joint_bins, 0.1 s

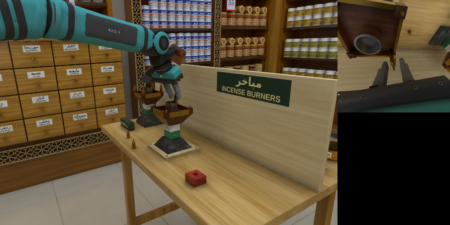R joints -5 4 96 0 52 0, 801 60 198, 47 3 -88, -8 100 0, 28. Camera 110 -588 395, 68 68 -27, 70 -72 -3

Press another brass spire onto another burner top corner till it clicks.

128 128 126 128 130 128 66
